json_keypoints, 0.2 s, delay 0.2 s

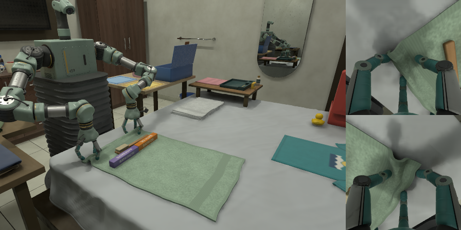R 444 -231 16, 3 0 -100, -100 -3 -3, 62, tips 0 -37 147, 34 21 147, -35 21 147. L 433 87 16, 4 0 -100, 100 3 4, 63, tips 0 37 147, 34 -20 147, -35 -22 147. Base. Camera 1279 -788 597, -50 78 -37, 84 54 0
{"right": {"points": [439.7, -231.3, 135.8, 485.0, -230.0, 17.3, 402.6, -232.2, 14.5], "thumb": [0.0, -37.2, 146.8], "index": [33.8, 21.0, 146.9], "middle": [-34.6, 21.3, 146.8]}, "left": {"points": [428.5, 86.1, 135.9, 474.0, 87.6, 17.4, 391.5, 85.5, 14.5], "thumb": [0.0, 36.9, 146.8], "index": [34.0, -20.4, 147.0], "middle": [-35.2, -21.6, 146.8]}, "base": [0.0, 0.0, 0.000]}

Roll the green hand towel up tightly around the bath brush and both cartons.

{"right": {"points": [444.9, -230.9, 135.2, 478.5, -229.7, 15.2, 411.4, -231.6, 15.2], "thumb": [0.0, -30.9, 146.5], "index": [26.4, 15.4, 146.9], "middle": [-27.5, 16.1, 146.9]}, "left": {"points": [433.8, 86.1, 135.7, 467.2, 87.5, 15.8, 400.9, 85.8, 15.6], "thumb": [0.0, 27.8, 146.9], "index": [26.6, -15.4, 147.0], "middle": [-27.9, -16.2, 146.9]}, "base": [0.2, 0.0, 0.000]}
